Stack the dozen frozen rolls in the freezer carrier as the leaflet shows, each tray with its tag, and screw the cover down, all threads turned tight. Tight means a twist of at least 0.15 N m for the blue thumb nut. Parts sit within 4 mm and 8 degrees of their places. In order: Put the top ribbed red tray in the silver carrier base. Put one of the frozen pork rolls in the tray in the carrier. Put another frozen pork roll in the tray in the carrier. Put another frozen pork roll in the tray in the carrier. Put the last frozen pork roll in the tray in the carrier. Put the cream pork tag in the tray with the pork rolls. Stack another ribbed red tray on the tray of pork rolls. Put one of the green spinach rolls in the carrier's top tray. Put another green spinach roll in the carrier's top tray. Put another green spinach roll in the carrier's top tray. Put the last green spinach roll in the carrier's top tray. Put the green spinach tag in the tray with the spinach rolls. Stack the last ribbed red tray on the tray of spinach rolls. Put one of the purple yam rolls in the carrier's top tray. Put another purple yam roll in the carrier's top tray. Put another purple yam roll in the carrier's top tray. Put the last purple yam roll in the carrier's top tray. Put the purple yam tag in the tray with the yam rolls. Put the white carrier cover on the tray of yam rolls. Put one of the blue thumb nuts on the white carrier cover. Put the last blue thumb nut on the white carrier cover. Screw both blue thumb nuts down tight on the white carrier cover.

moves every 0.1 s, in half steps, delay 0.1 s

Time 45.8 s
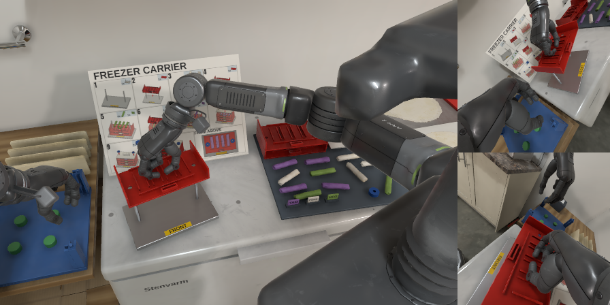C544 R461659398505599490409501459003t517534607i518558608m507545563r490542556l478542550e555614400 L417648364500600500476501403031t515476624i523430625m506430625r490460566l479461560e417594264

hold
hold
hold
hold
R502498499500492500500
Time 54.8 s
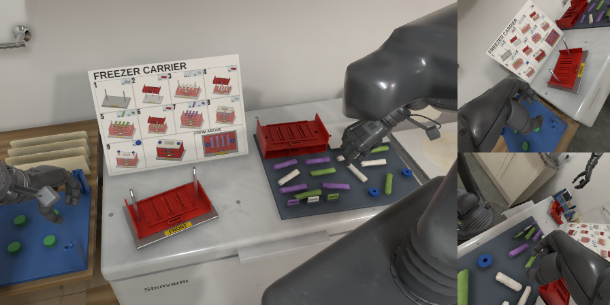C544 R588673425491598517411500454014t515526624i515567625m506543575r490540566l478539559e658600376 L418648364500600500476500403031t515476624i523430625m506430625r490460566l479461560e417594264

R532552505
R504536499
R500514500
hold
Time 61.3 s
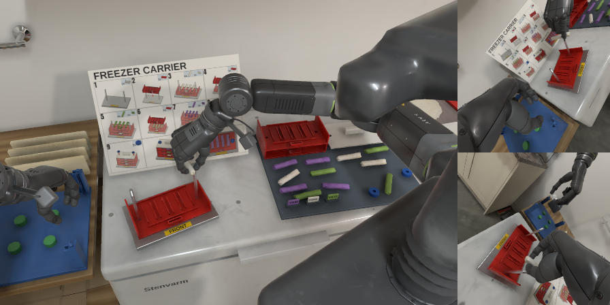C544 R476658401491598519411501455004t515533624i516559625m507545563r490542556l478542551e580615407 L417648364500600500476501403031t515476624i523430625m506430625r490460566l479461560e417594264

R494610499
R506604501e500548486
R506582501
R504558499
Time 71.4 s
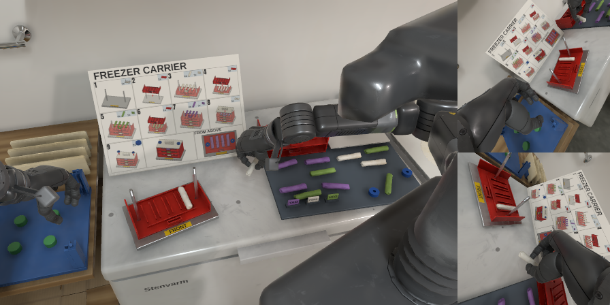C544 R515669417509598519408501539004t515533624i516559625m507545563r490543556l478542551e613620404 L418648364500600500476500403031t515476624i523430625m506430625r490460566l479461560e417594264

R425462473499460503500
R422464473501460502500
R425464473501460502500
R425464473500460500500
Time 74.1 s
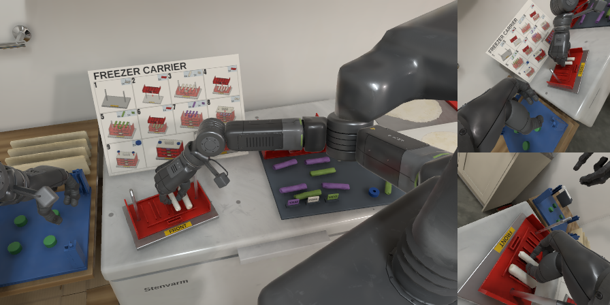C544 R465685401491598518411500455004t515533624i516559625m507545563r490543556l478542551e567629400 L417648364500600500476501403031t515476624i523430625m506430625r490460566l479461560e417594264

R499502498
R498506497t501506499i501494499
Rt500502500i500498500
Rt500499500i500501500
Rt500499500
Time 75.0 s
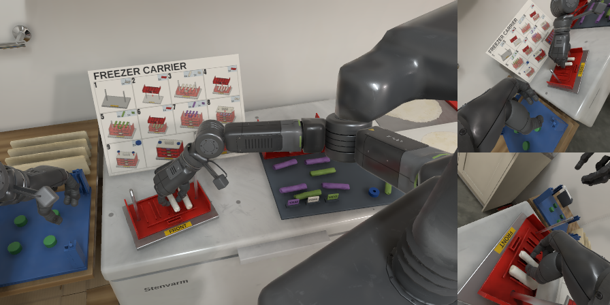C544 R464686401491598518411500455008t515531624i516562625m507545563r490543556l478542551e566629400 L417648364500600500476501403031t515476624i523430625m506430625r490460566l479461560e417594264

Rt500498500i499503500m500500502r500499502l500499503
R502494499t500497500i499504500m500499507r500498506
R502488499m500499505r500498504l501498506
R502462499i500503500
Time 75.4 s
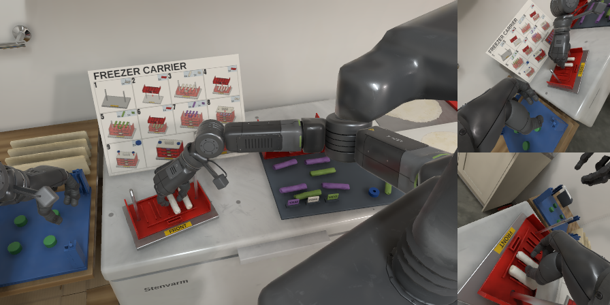C544 R464686401491598518411500455012t515528624i515565625m507544567r490541559l478541554e566629400 L417648364500600500476501403031t515476624i523430625m506430625r490460566l479461560e417594264

R503432501m500500502r500500502l501499504
R503402501r500500502l500500502
R507386500m500500502l500500502
R523386506500508500500m500500502r500500502e518436524
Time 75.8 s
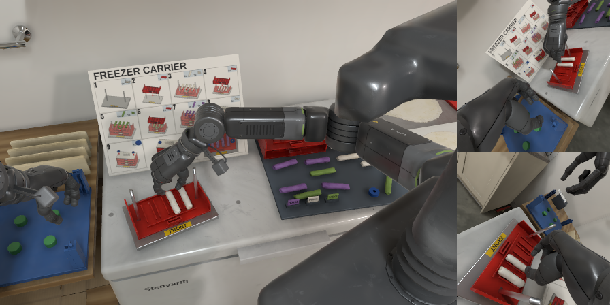C544 R464672401491598518411500455014t515527624i515568625m507544569r490541562l479539558e567624402 L417648364500600500476501403031t515476624i523430625m506430625r490460566l479461560e417594264

R546396515499518498500m500500502r500500502e541442525
R575430527496530498500m500500502r500500502e570462525
R593462534494536499500m500500502r500500502e587480522
R602492538494540499500m499500502
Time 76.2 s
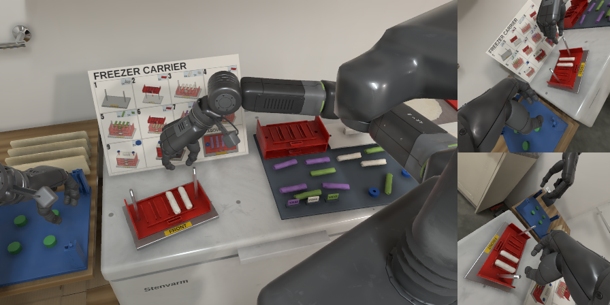C544 R475654404494598518405500468014t515527624i515568625m507544572r490541564l479539559e575614407 L417648364500600501476501403031t515476624i523430625m506430625r490460566l479461560e417594264

R602504538494542499500m499500502r500499501
R604514537494542499500
R602516538496542498500m500500501
R604518537496540498500
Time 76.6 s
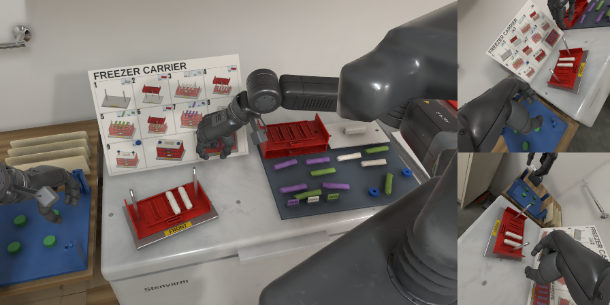C544 R495656412499599516400499496014t515527624i515568625m506543574r490540566l479539559e595613409 L418648364500600501476501403031t515476624i523430625m506430625r490460566l479461560e417594264

R602518538494540499500
R605518538496542501500
R603518539496542501500e591494475
R604518537496540501500e587490471
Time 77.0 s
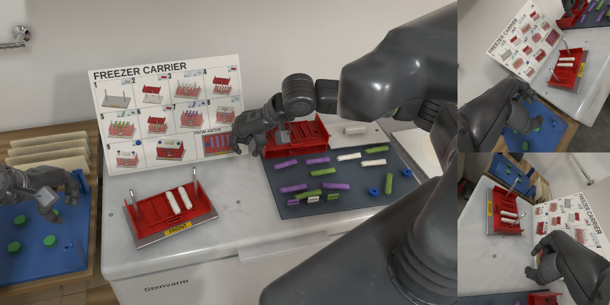C544 R515659419503599513403500525014t515527624i515568625m506543574r490540566l479539559e614614405 L418648364500600500476501403031t515476624i523430625m506430625r490460566l479461560e417594264

R602518538496540501500e584488468
R602518538496540501500
R601516536497542502500
R604516537495542503500
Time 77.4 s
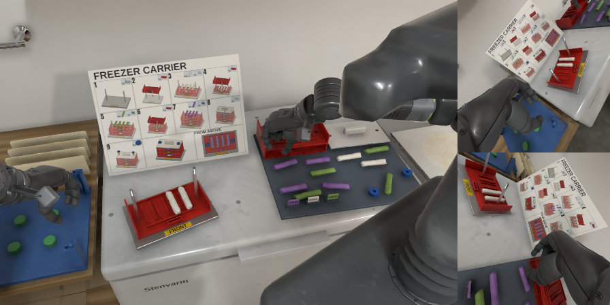C544 R535663427505600508414500550014t515527624i515568625m506543574r490540566l479539559e630612399 L418648364500600500476500403031t515476624i523430625m506430625r490460566l479461560e417594264

R604516537495542503500
R603518539497542502500
R602518538497540502500
R601518536498540504500
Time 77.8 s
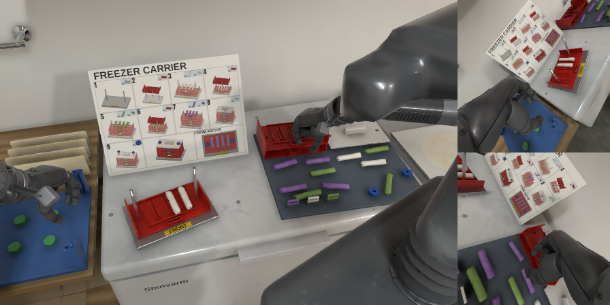C544 R556667434504600504432500573014t515527624i515568625m506543574r490540566l479539559e644609391 L418648364500600500476500403031t515476624i523430625m506430625r490460566l479461560e417594264

R602516538498542504500
R604518537498542504500
R604520537498542504500
R604526537498540504500
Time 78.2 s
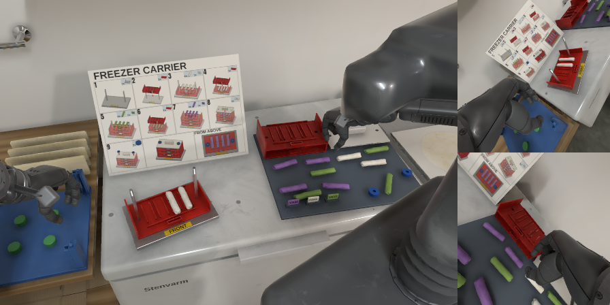C544 R576671442502600501455500589014t515527624i515568625m506543574r490540566l479539559e653605382 L418648364500600500476500403031t515476624i523430625m506430625r490460566l479461560e417594264

R595532535499538503500
R567544525500528500500
R534552511500514500500
R508540502
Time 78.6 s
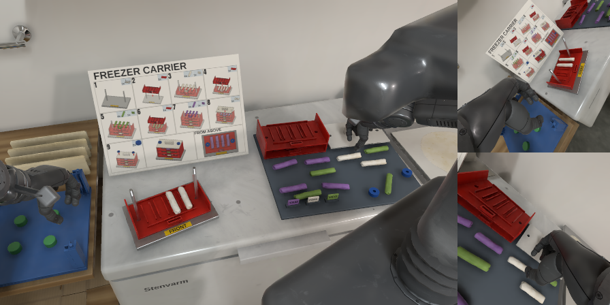C544 R593679448500600500477500597014t515527624i515568625m506543574r490540566l479539559e657602378 L418648364500600500476500403031t515476624i523430625m506430625r490460566l479461560e417594264

R500516500
hold
hold
hold
hold
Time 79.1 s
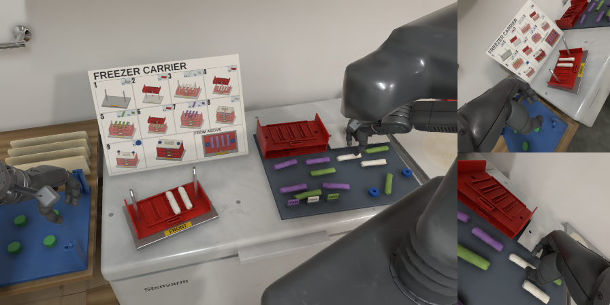C544 R593683448500600500477500597014t515527624i515568625m506543574r490540566l479539559e656604379 L418648364500600500476500403031t515476624i523430625m506430625r490460566l479461560e417594264

hold
R496498498
hold
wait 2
R496514498
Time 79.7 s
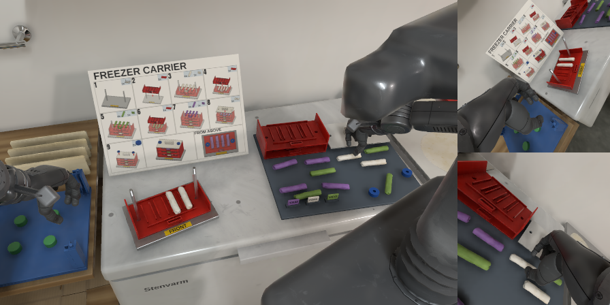C544 R593683448500600500477500597014t515527624i515568625m506543574r490540566l479539559e656604379 L418648364500600500476500403031t515476624i523430625m506430625r490460566l479461560e417594264

R494530494
R494538494
R498532497
R500518500
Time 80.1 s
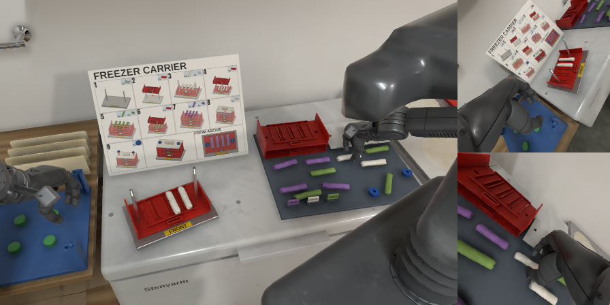C544 R592688447500600500477500597014t515527624i515568625m506543574r490540566l479539559e655606380 L418648364500600500476500403031t515476624i523430625m506430625r490460566l479461560e417594264

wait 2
Rt500502500i500499500
Rt500504500i500493500
Ri500491500
Rt500504500i500496500
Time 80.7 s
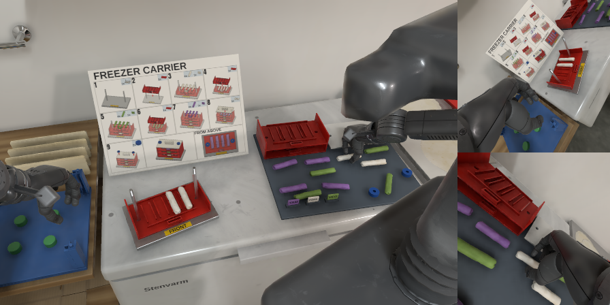C544 R592690447500600500477500597012t515528624i515566625m506543574r490540566l479539559e654607381 L418648364500600500476500403031t515476624i523430625m506430625r490460566l479461560e417594264

Rt500503500i500496500
Rt500501500
Rt500504499i501493498m500500498r500500499l500500499
Rt501507498i502491497m500500497r500500497l501500497
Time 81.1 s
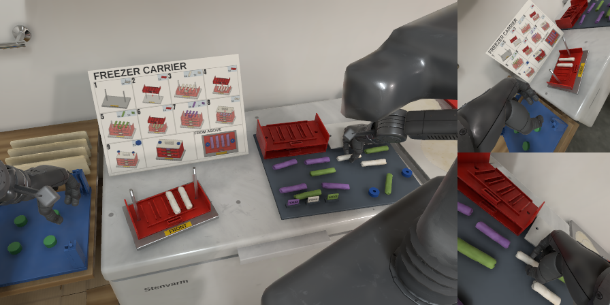C544 R592690447500600500477500597007t515531624i515561626m506543574r490540566l479539559e654607381 L418648364500600500476500403031t515476624i523430625m506430625r490460566l479461560e417594264

Rm500500497
Rt501510498i501492498m500500497r500500497
Rm500500497r500500497l500500498
Rt501509498m500500497l500500498
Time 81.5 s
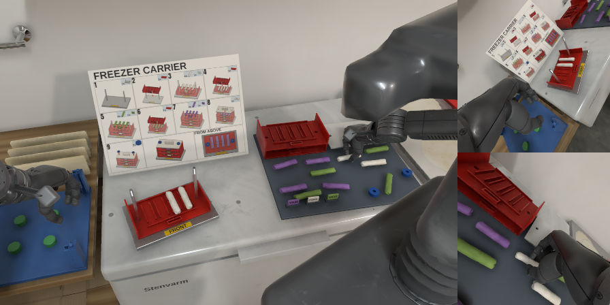C544 R592690447500600500477500597004t515532624i516559625m506544570r490540562l479539556e654607381 L418648364500600500476500403031t515476624i523430625m506430625r490460566l479461560e417594264

Rm500500497r500500497l500500498
Rm500500497r500500497l500501498
hold
Rm500500497r500501498l500501498
R499482498
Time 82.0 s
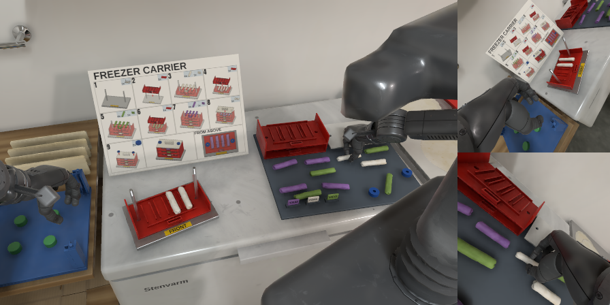C544 R592690447500600500477500597004t515533624i516558625m506544566r490540559l479540553e654607381 L418648364500600500476500403031t515476624i523430625m506430625r490460566l479461560e417594264

R496454498
R474436491500490500500m500501498r499501499l500501499
R438440476500476500500
R406452464500464500500
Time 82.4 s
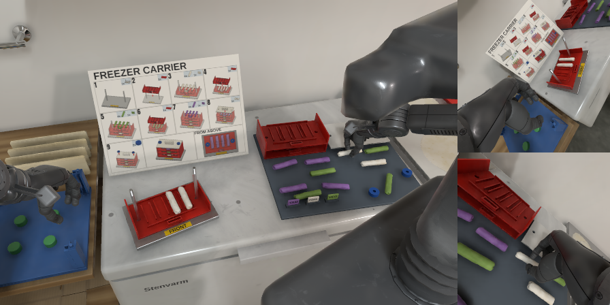C544 R590683447500600500475500597004t515533624i516558625m506544564r490541557l478541552e655605380 L418648364500600500476500403031t515476624i523430625m506430625r490460566l479461560e417594264

R391462460500460500500r500501499
R391466460500458500500e469514533
R391470460498458501500e462514537
R394472460500458500500e455516540
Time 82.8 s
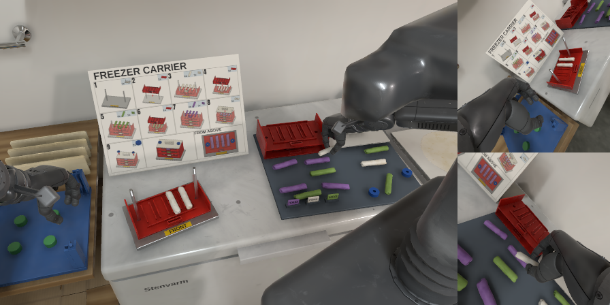C544 R570675440500600500451500587004t515533624i516558625m506545563r490542556l478542552e651607384 L418648364500600500476500403031t515476624i523430625m506430625r490460566l479461560e417594264

R393472459500460500500e450522541
R395472462500460500500e446520541
R394472460498460501500e440516543
R394472460499458503500e432512543
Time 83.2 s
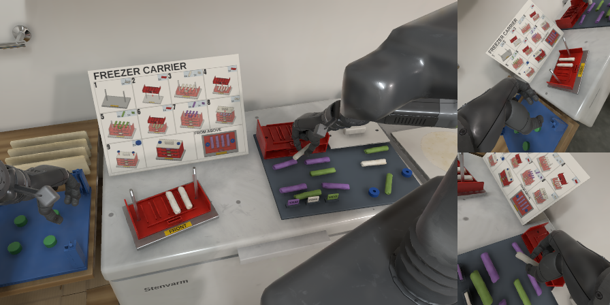C544 R549670432501600500429500570004t515533624i516558625m506545563r490542556l478542551e642611392 L418648364500600500476500403031t515476624i523430625m506430625r490460566l479461560e417594264

R393472459501458502500
R394472460500458500500
R394472460500460500500
R396472459500460500500
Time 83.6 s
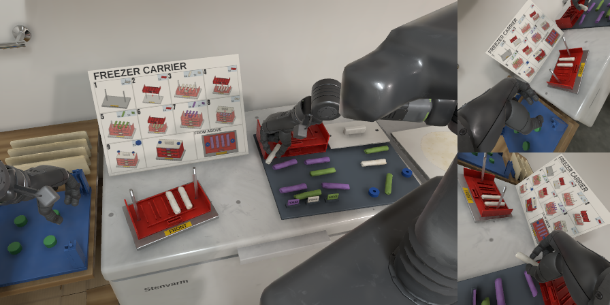C544 R528665424500600500412500547004t515533624i516558625m506545563r490542556l478542551e627613401 L418648364500600500476500403031t515476624i523430625m506430625r490460566l479461560e417594264

R396472459501460502500
R396470459499460503500
R396470459499460503500e398492520
R397472461500460500500
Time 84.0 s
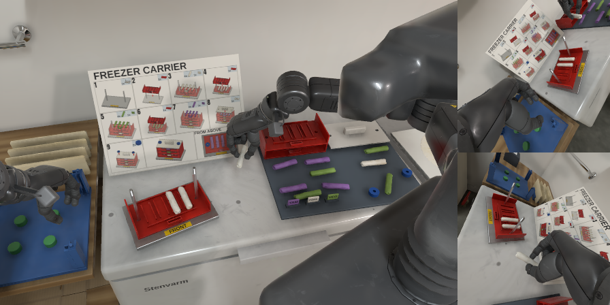C544 R506660417500600500402500521004t515533624i516558625m506545563r490542556l478542551e608615407 L418648364500600500476500403031t515476624i523430625m506430625r490460566l479461560e417594264

R394472460500458500500
R396474459500458500500
R397472461501460502500
R397478461501460502500
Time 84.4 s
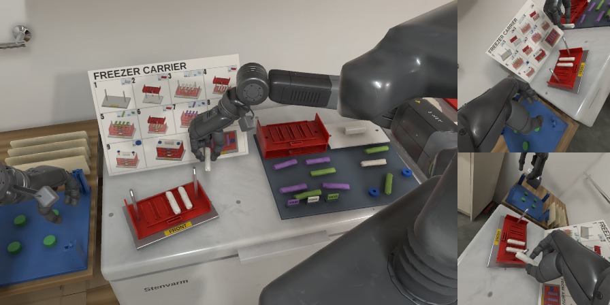C544 R485655409501600499400501492004t515533624i516558625m506545563r490542556l478542551e586613408 L417648364500600500476500403031t515476624i523430625m506430625r490460566l479461560e417594264

R397488461501460502500
R404514461501462502500
R416546467501466502500
R441580477500476500500e422532456
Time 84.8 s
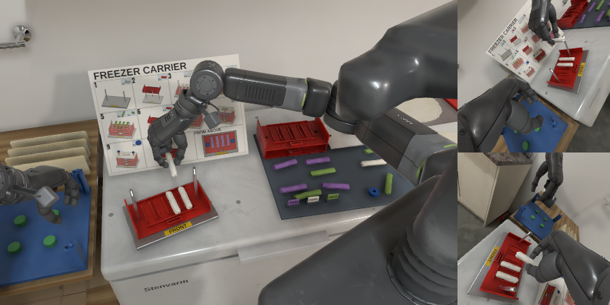C544 R464653401500600500406500465004t515533624i516558625m506545563r490542556l478542551e562613403 L417648364500600500476500403031t515476624i523430625m506430625r490460566l479461560e417594264

R472602490501488502500e459542467
R496608498
R506600501
R504582499
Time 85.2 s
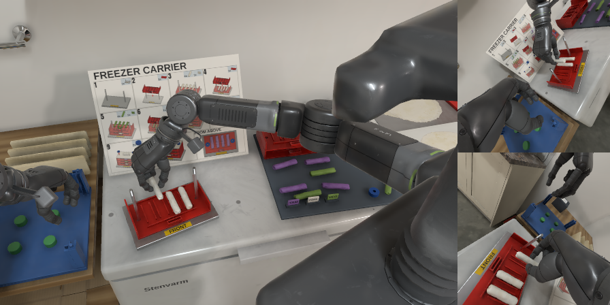C544 R456671398500600500411500455004t515533624i516558625m506545563r490542556l478542551e552621396 L417648364500600501476501403031t515476624i523430625m506430625r490460566l479461560e417594264

R502558499
R502534499
R503514501500500500500
hold
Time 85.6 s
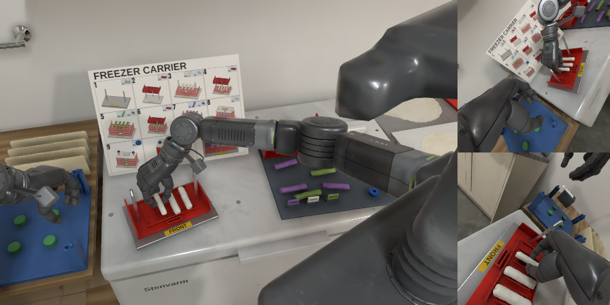C544 R456685398500600500411500455004t515533624i516558625m506545563r490542556l478542551e551628393 L417648364500600500476501403031t515476624i523430625m506430625r490460566l479461560e417594264

hold
hold
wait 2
R506498498
hold
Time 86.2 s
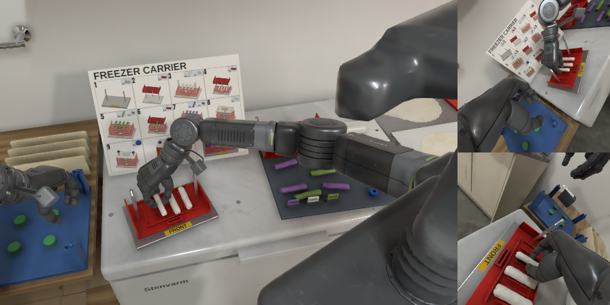C544 R456685398500600500411500455004t515533624i516558625m506545563r490542556l478542551e550628392 L417648364500600500476501403031t515476624i523430625m506430625r490460566l479461560e417594264

hold
hold
R503500498
R503504498t501506498i501495498r500501499
Rt500502499i500498499r500501500
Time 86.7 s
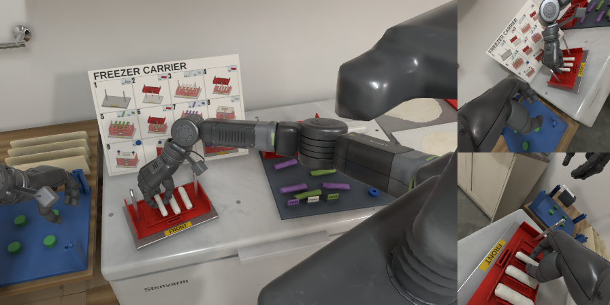C544 R456686398500600500411500455004t515533624i516559625m506545563r490542556l478542551e551628393 L417648364500600500476501403031t515476624i523430625m506430625r490460566l479461560e417594264

Rt500499500i500501500r500499500
Rt500498500i500501500r500499500
Rt500498500i500502500
Rt500498500i500502500
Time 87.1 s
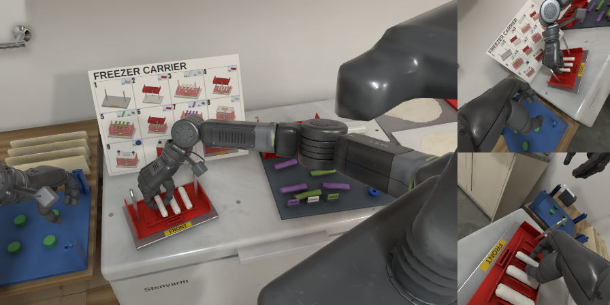C544 R456686398500600500411500455007t515531624i516560625m506545563r490542556l478542551e551629392 L417648364500600500476501403031t515476624i523430625m506430625r490460566l479461560e417594264

Rt500497500i499503500
Ri499503500m500500501r500500501
Rt500499500i499503500m500501503r500499504l500499503
Ri500502500
